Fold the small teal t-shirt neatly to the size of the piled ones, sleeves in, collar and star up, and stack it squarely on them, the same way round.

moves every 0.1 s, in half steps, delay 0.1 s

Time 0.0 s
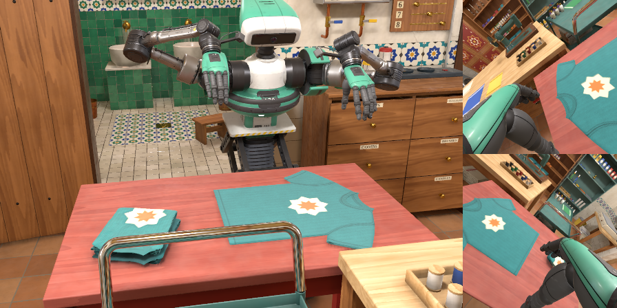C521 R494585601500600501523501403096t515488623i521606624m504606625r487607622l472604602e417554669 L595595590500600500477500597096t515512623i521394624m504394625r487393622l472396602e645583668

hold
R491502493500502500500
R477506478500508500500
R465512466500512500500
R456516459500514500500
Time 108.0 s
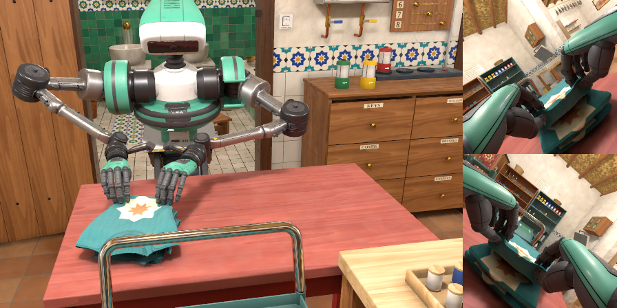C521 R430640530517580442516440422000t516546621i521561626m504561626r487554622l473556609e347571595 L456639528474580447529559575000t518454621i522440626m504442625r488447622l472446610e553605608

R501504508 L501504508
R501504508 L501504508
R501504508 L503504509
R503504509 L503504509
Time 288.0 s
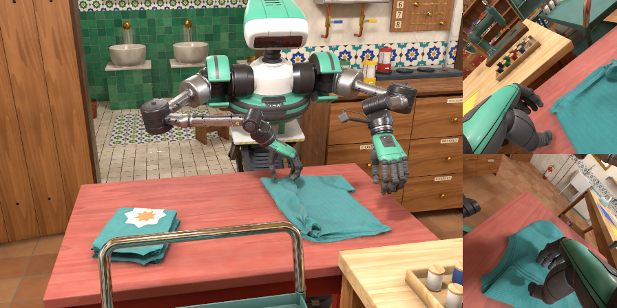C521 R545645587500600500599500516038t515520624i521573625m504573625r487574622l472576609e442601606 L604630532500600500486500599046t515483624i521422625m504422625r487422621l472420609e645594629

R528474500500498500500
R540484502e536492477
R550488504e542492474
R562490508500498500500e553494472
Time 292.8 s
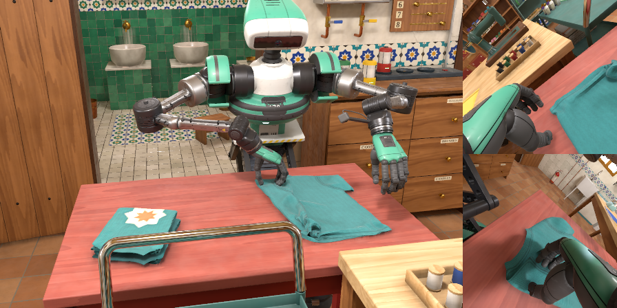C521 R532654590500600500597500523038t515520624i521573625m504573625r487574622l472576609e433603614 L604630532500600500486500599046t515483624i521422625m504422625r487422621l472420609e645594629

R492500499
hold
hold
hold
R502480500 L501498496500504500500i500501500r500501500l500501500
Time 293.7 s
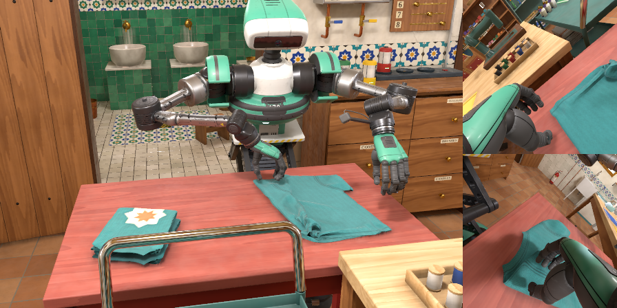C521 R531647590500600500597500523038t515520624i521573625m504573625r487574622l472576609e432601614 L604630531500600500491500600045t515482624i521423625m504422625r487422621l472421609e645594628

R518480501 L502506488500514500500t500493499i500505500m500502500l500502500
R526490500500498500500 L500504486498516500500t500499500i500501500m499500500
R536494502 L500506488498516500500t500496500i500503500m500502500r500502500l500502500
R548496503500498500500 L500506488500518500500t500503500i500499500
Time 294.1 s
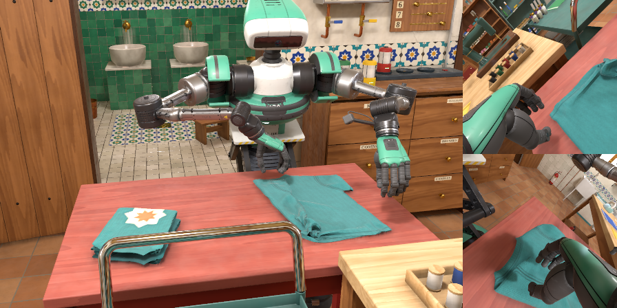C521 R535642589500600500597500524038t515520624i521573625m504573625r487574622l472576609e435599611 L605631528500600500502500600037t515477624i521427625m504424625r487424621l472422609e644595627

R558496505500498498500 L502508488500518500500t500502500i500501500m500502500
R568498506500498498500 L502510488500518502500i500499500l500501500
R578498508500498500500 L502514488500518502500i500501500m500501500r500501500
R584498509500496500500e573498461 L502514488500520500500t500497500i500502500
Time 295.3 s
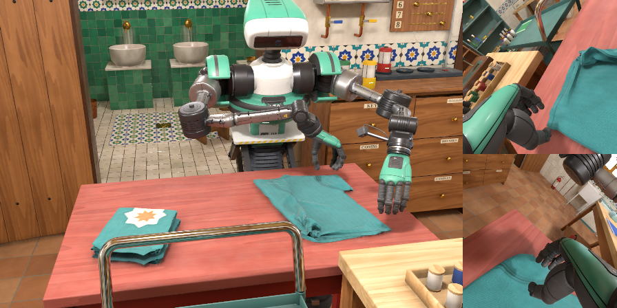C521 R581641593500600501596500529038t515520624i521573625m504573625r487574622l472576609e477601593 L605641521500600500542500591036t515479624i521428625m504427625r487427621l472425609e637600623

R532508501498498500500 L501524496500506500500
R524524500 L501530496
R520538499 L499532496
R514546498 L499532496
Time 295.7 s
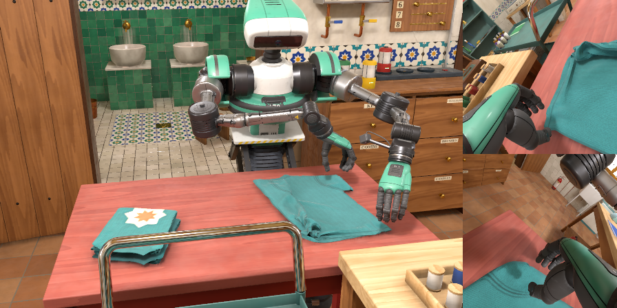C521 R587644593499600500595501530038t515520624i521573625m504573625r487574622l472576609e482601593 L605646520500600500545500589036t515479624i521428625m504427625r487428621l472425609e636602622

R512542500 L498530498
R506530501 L500522500
R502516500 L500514500
R500510500 L500508500
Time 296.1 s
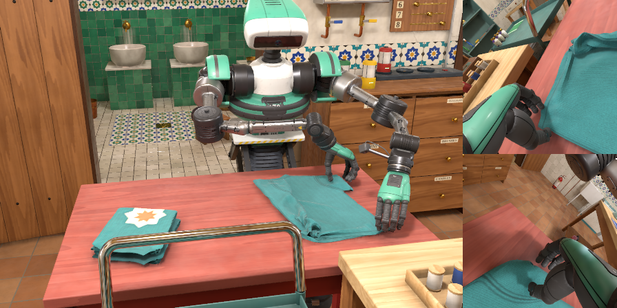C521 R589652592500600500595500530038t515520624i521573625m504573625r487574622l472576609e484606594 L605653519500600500545500589036t515479624i521428625m504427625r487428621l472425609e635604622

R500508500 L500508502
R500508502 L500508502i500501500r500502500l500502500
R500508502 L500508500t500495500i500503500m500501500r500505500l500506500
Lt501491499i500505499m500502500
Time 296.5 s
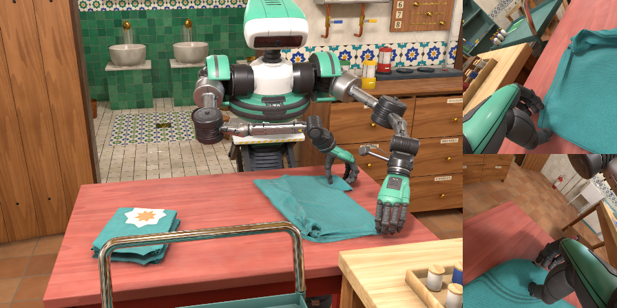C521 R589654592500600500595500530038t515520624i521573625m504573625r487574622l472576609e484607594 L605654520500600500545500589036t515479624i521428625m504427625r487428621l472425609e635605622

Li500505499m500502500r500504500
Lm500502500r500503500l500503500
Lt499500500m500502500r500503500l500503500
R500500500 Lt499502500
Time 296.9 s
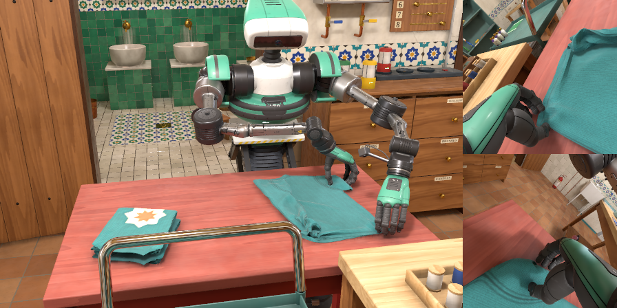C521 R589655593500600500595500530038t515520624i521573625m504573625r487574622l472576609e484607594 L605655519500600500545500589025t515471623i521433624m504431625r487435621l472433609e634605622

Lt499502501i500500501r500502500
Lt500502501l500501500
hold
Lm500501500r500501500l500502500
Li500501500
Rt500502500i500499500r500495500l500495500 Li500501500l500501500
R500500500t501508499i500496500m500499500l500494500 Li500499500r500498500l500497500
Rt500501500i500499500m500500501r500497500l500497500 Lt500502500i500498500m500499500r500494500l500494500
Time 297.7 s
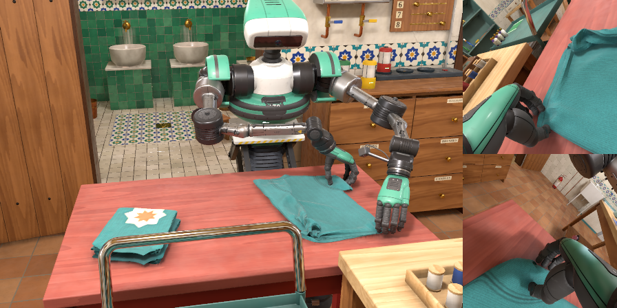C521 R589655593500600500595500530037t515521624i521573625m504573625r487571622l472573609e484607594 L605655519500600500545500589026t515473624i521433625m504432625r487437621l472435609e634605622

R498500500t501509498i500495499m500497499r500497500l500497500 Lt500503500i500497500r500493500l501493500
Rt501514497i500492498m500495499r500497500 Lt500502500
Ll500498500
R500500500t500507499i500496500m500497500r500498500l501497500 L500502500t500499500r501500500
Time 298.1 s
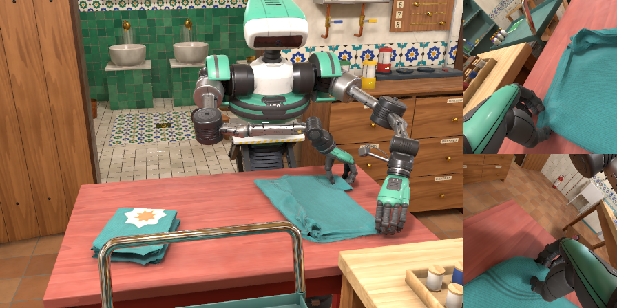C521 R589655592500600500595500530019t516533622i521565624m504569624r487567622l472569609e484607594 L605655519500600500545500589029t515476624i521432625m504431625r487430621l473428609e634605622

Rt500501500m500498500r500497500l501496500 Li500499500m500501500r500501500l500501500
Rt499497501r500496500l500496500 Lt500496499i500500501r500505500l500505500
R498500500t499496501m500498500l500497500 Lt501492499i500502500r500505500l500506500
Rt499496502i500501501m500499501r500498500 Lt501490498i500504499m500502499r500504500
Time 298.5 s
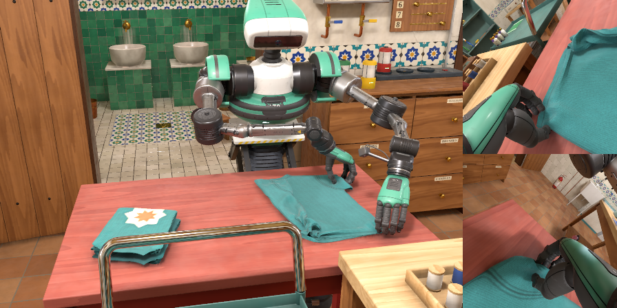C521 R589655592500600500595500530015t516535622i521563624m504566624r487563622l472565609e484607594 L605655519500600500545500589027t515473624i521432625m504432625r487433621l472431609e634605622

Rt500496502 Lt501487497i500506498m500503499r500503500
Rt500496501i500502500r500502500l500502500 Lt500492498l500502500
R498500498t500495501i500502500m500501500r500504500l500504500 Lt500493498i500505499m500503500r500502500
Rt500497501i500501500m500499500r500503500l500503500 Lr500502500l500502500
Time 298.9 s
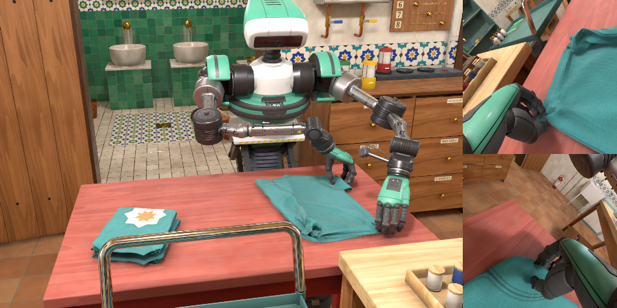C521 R589655592500600500595500530020t515530624i521565625m504566625r487564622l473566610e484607594 L605655519500600500545500589009t516461621i521438623m504435624r488437621l472435609e634605622

R496500499t500498501 Lt500495499i500504500m500503500r500502500l500502500
Ri500501500m500500501r500499500l500499500 Lt500497500i500502500r500502500l500502500
R498500500t500501500m499500500r500497500l500497500 Lt500496499i500503500m500503500r500502500l500502500
R498500500t500508498i500497499m500498499r500495500l500495500 Lt500498500r500503500l500503500
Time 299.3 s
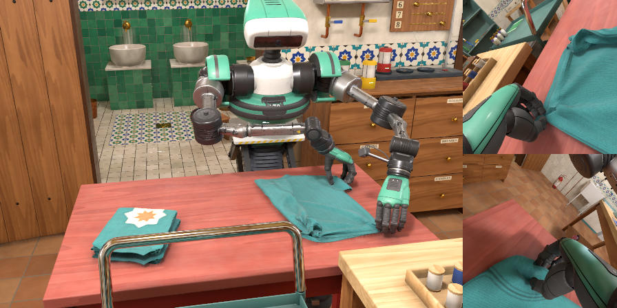C521 R588655592500600500595500530022t515529624i521567625m504566626r487564622l472566610e483607594 L605655519500600500545500589004t516458621i521441624m504438624r488439621l472437609e634605622

Rt501515495i500493498m500496498 Lt500501500i500501500
Rt501515495i500492498 Lt500504501r500502500l500502500
R500500500t501509497i500495499 Lt499505502i500499501r500502500
Rt501510496i500494498m500497499 Lm500500501r500501500
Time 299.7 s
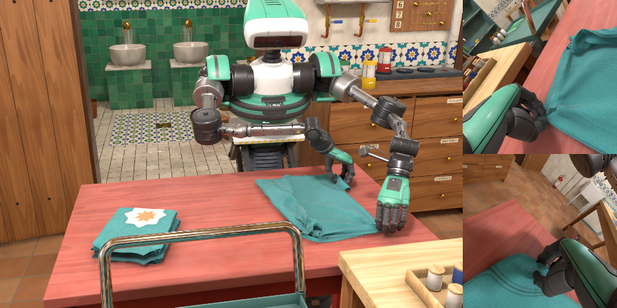C521 R588655592500600500595500530004t516542621i521560624m504562624r487561622l472562609e483607594 L605655519500600500545500589007t516462623i521441624m504439624r488442621l472440609e634605622

R498500500i500494499r500499500 Lt499507502i500496501m500498501r500496500l500496500
Rt502514495i500492498m500495499l500499500 Lt500502501i500498501m500499501r500499500l500499500
R498500500t502513495r500499500 Lt500496499i500501500m500501499r500502500l500502500
Ri499491497r500498500l500498500
Rm501495499r500497500l500498500 Lt501491497i500503499m500503499
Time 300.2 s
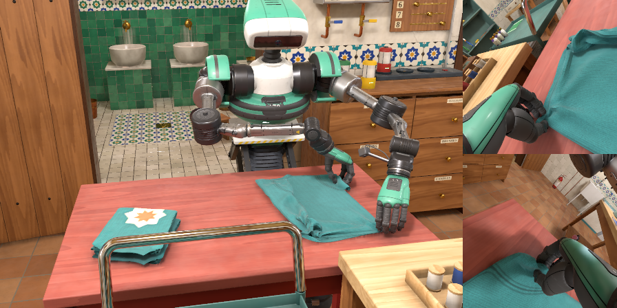C521 R588655592500600500595500530001t516544621i521560624m504560624r487560622l472562609e483607594 L605655519500600500545500589010t515464624i521441625m504438625r488441621l472439609e634605622

R498500500t501510496i499492498m501496499l500498500
Rt502513495i500490497m501495499 Lt501489496i499506498m500503499
Rl500499500 Lt501488496i499507498m500503499
Rr500499500l500499500
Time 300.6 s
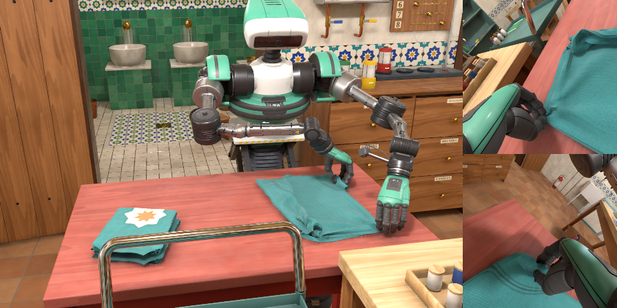C521 R587655592500600500595500530001t516544621i522560624m505560625r487557622l472559609e483607594 L605655519500600500545500589000t516456621i521442624m504441624r488444621l472441609e634605622

Rt501514494i499489497m500494498l500498500 Lt502486494i500509497m500504499r500501500l500501500
R498500500r500499500 Ll500502500
Rt502519491i499486495m500493497r500499500 Lt502485493i500511496m501505498r500502500
Rm500493497r500499500
Rr500499500l500499500 Lm500504499
Rt502521490i499485494m500492497r500499500 Lt502481491i499513495m500506498
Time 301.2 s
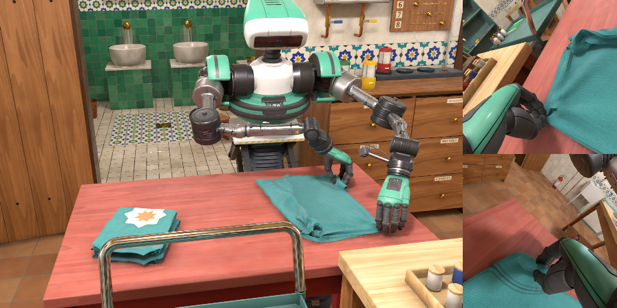C521 R587655592500600500595500530000t516544622i522559625m504559625r487555622l472557609e482607594 L605655519500600500545500589000t516455621i522443624m504443624r488446621l472443609e634605622

Lt502480490l500501500
R498500500t502522489r500499500 Lt503479490i498514495m500506498r500501500
Rm501491497l500499500 Lt503479489m500507497
Ri498484494r500499500 Li498515494l500501500
Lt504479489r500501500
R500500498r500499500 Lt504479489
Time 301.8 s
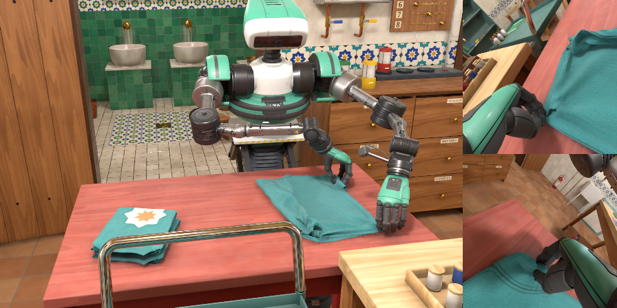C521 R587655592500600500595500530000t516544622i522559625m504558625r487554622l472556609e482607594 L605655520500600500545500589000t515454621i520443625m503444624r488447621l472444609e634605622

Rt503523489
hold
R500500500m500491496
Ri499483494r500499500l500499500
R500502500i499483493
hold
Rt503523488
hold
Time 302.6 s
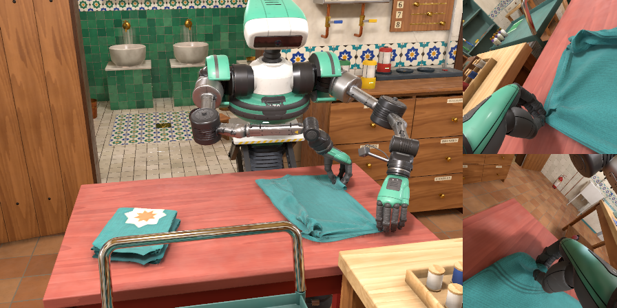C521 R587655592500600500595500530000t516544622i521559625m504558625r487553622l472555609e482607594 L605655520500600500545500589000t515454621i520443625m503444624r488447621l472445609e634605622

hold
R496490497503500494500 L498494500501500496500
R490478496504500490500 L496488497503500492500e499482494
R487472494504500486500e470498499 L490482496504500490500e496480489
R484470496504500486500m501491496 L488480496503498492500m501506498l501501500e491484491
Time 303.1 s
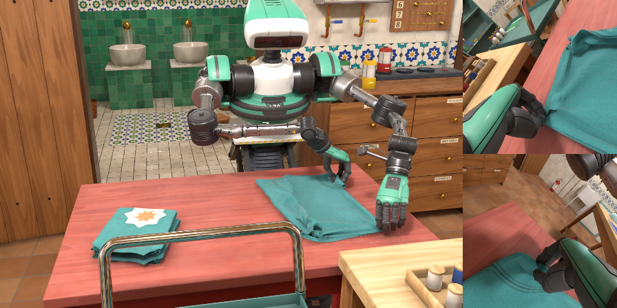C521 R586652591504600501595496530000t516544622i521559625m504558625r487553622l472555609e480608595 L605654519503600501545497589000t515454621i520443625m503445624r488447621l472445609e634604621

R483470493504500486500 L486478496501500492500
R481474495506500489500 L488480496501500492500
R479478493506500489500 L484484496503500492500t504479489i500516494
R475478492504500488500 L484484496504500490500
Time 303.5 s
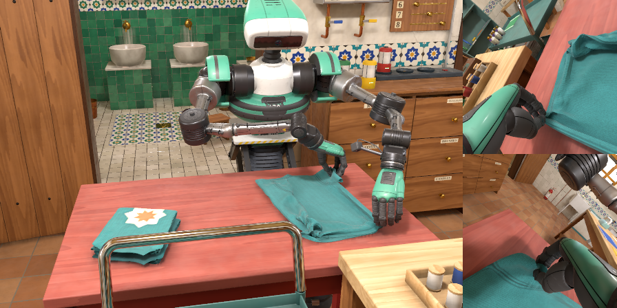C521 R582647590513599505595486529000t516545622i522559625m504558625r487553622l472555609e473608595 L602649519509600503545494589000t515454621i520443625m504445624r488447621l473446609e632601619

R473480492504500486500 L483486495504500490500r500501500
R471482491504500486500 L481486495503500492500t504478489
R471484489504500488500 L481488495503500492500
R471486489506500489500 L479490495501500492500l500501500
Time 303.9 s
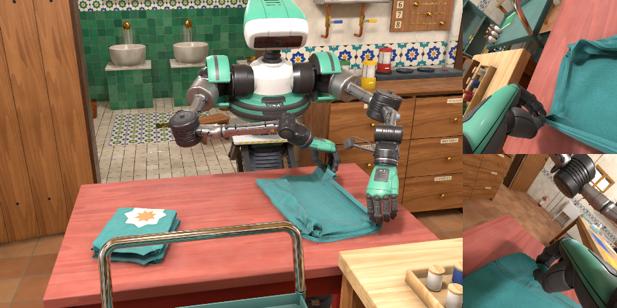C521 R576642588524597507593475529000t516545622i522559625m504558625r487553622l472555609e464610598 L598647517515599506544488589000t515454622i520443625m504445624r488448621l473446609e627598616

R469490489506500489500 L481492495501500492500i500516493m500507497
R467492491504500488500 L479494495503500492500
R467494491504500488500 L479494495504500490500r500501500
R467498489504500486500 L477496494504500490500
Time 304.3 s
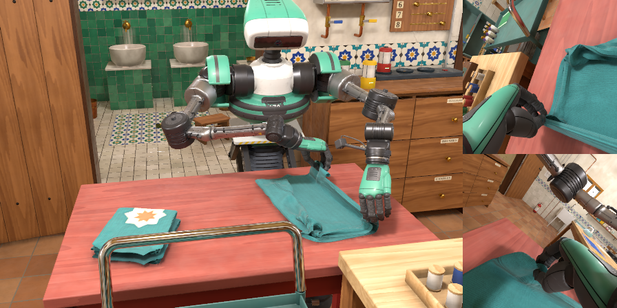C521 R570640586532594510590467528000t516545622i522559625m504558625r487553622l472555609e457613602 L594645516521597507543484589000t515453621i522444625m503445624r488448621l473447609e622596613

R469502489504500486500 L479498495503500492500
R469506489504500488500 L481502495503500492500
R471508489506500489500 L481504495501500492500
R471510489506500489500e477512519 L479506495501500492500t504478489
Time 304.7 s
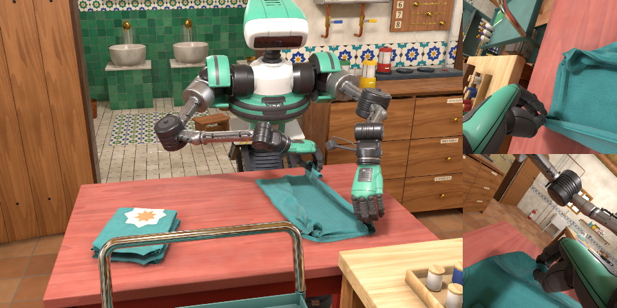C521 R565641584539591513587459527000t516545622i522560625m504558625r487553622l472555609e453616605 L590645515526596509542480588000t515453621i522444625m503445624r488449621l473447609e618595611

R473514492504500486500e479512519 L483506495504500490500
R475516492504500486500 L484508496504500490500
R477518492504498488500 L484510496501500492500
R479520493504498488500 L484512496501500492500
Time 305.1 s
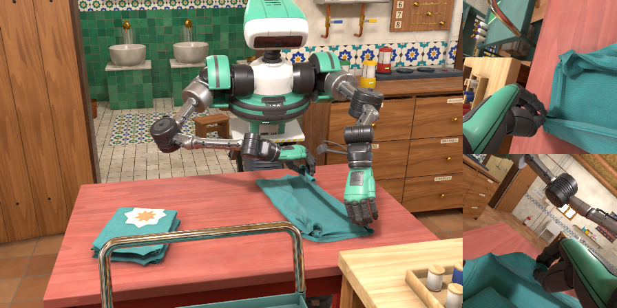C521 R559644582548586516582449525000t516545622i522560625m504557625r487553622l472555609e447620610 L587647514533594511541476588000t515452622i522444625m503445624r488449621l473447609e610594609

R483522493504500488500 L488512496503500492500
R484526496506500489500 L490514496504500490500
R486526496506500489500 L490514498504500490500
R490524498504500488500 L492514499501500492500
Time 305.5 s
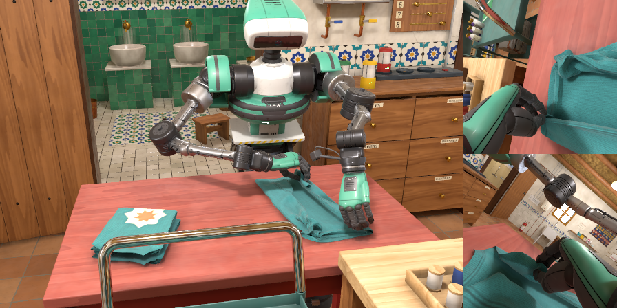C521 R556649581555581519578441523000t516545622i522560625m504557625r487553622l472555609e446625614 L585650514539591513539471587000t515452622i522444625m503445624r488449621l473447609e602594607

R494514499501500492500 L496508499501500496500
L500504500
hold
hold
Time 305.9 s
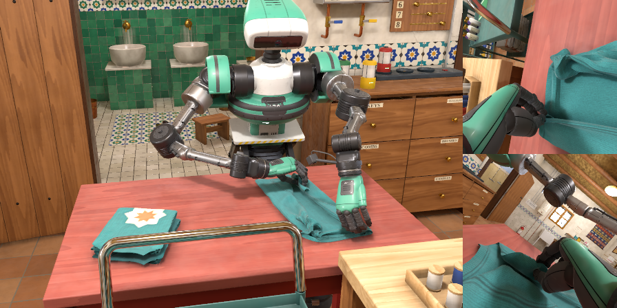C521 R555651581558579519576439523000t516545622i522560625m504557625r487553622l472555609e446627616 L584651513540591514538470587000t515452622i522444625m503445624r488449621l473447609e600594607

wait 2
R502500500 L492500499
R504500501 L486502496
R506500503 L481502495
R506500503 L481502495
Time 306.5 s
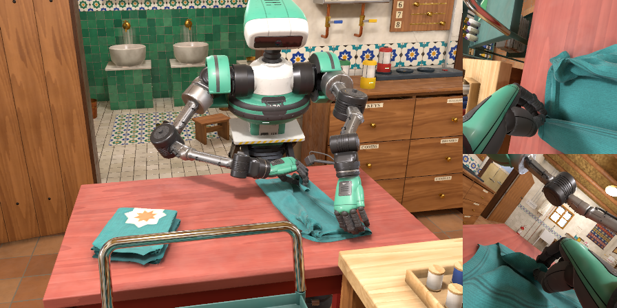C521 R556651581558579519576439523000t516545622i522560625m504557625r487553622l472555609e447627616 L582652513540591514538470587000t515452622i522444625m503445624r488449621l473447609e598594607

L481502495
R504500503t502522489 L483504495
Rt501515493i499486495m500493497r500501500l500501500 L488502496t503486493i498512496m501505498r500498500l499499500
R502498500t500500499i499494498m500499499r500505500l500505500 Lt501501500i499504499m501500500r500495500l499495500
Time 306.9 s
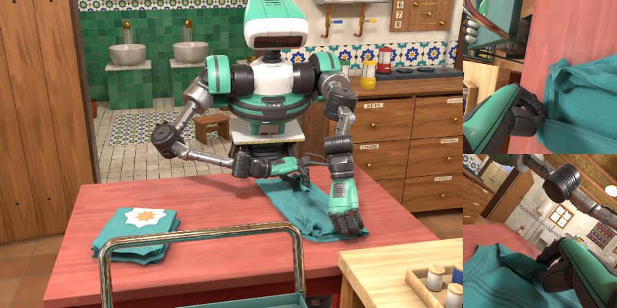C521 R557651582558579519576439523000t516545622i522560625m504557625r487553622l472555609e447627615 L578653512540591514538470587000t515452622i522444625m503445624r488449621l473447609e588593607

R502496500t499490503i499499500m500502500r500507500l501506500 L500498500t500512502i499497500m501496501r500492500l499492500
Rt499489503i499500500l500506500 Lt500512503i499498500m500497501r500494500l500494500
R502496502t499487502i500504500m500506500r500506500l500506500 Lt501516502i499492500m500492500r500493500l500493500
R500496502t499494501i500502500m500502500r500502500l500503500 L500498502t500506501i500497500m500497500r500497500l501497500
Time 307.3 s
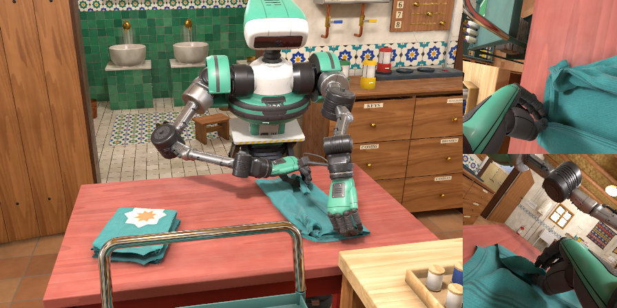C521 R557651582558579519576439523011t515534625i521560625m504560625r487560622l472562609e447627615 L578653512540591514538470587009t515465624i521441625m504441625r488441621l472439609e588593607

R500494500t500494500i500505500m500505500r500505500l500506500 Lt500507500i500493500m500494500r500494500l501494500
Rt500499500i500502500m500502500r500502500l500503500 L500498500t500502500i500498500m500498500r500497500l500497500
R502496500t500496500i500506500m500506500r500506500l500506500 Lt500506500i500494500m500494500r500494500l500494500
R500494502t500499500i500502500m500502500r500502500l500501500 L498494500t500502500i500498500m500498500r500498500l500498500
